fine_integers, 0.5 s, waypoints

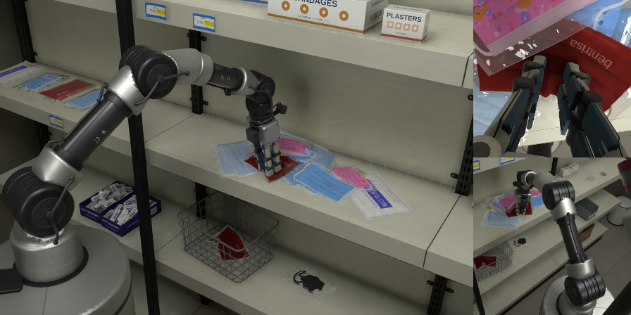R 332 -568 472, 11 -18 -98, -92 -40 -2, 23. Camera -992 -227 1270, 85 -16 -49, -18 -98 0
33176,-56763,47165,25328,-16687,2889,2272

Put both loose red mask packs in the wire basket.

33409,-56602,47565,25248,-16650,2901,459
